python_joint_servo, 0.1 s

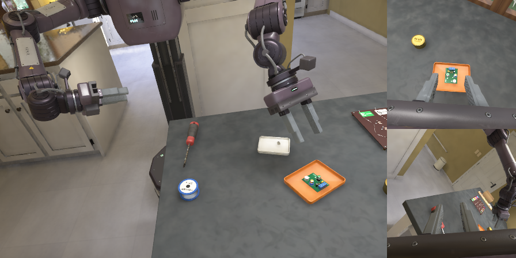R joints 90 29 -119 65 10 82 -156, 527 -12 208, -51 83 -24, 44 49 76, 30. L joints 101 53 -119 72 -47 -19 -42, 691 473 134, 56 33 -76, 50 -86 0, 47. Torso joints 767. Camera 1172 293 537, -79 -14 -59, -6 99 -16
right.servo_j([1.578, 0.503, -2.068, 1.140, 0.166, 1.434, -2.725])
right.gripper.move(0.030)
left.servo_j([1.771, 0.932, -2.070, 1.264, -0.812, -0.332, -0.740])
left.gripper.move(0.047)
torso.move(0.767)

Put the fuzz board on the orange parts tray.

finish()
